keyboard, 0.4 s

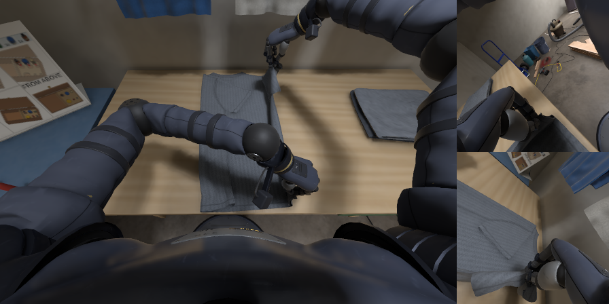R 170 340 590, 4 99 13, -94 -1 35, 0, tips 14 40 125, 22 50 126, 4 51 126, -12 47 122, -28 49 109. L 181 424 116, 12 99 -3, -96 12 23, 0, tips 15 -43 123, 16 -57 125, 4 -53 124, -12 -49 122, -28 -51 109. Base. Head 0 60. Camera 1290, 0 87 50, 100 0 0

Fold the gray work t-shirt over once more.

R> a40 f1 w1 i3 q3 l4 L> a18 f1 s1 q1 l4
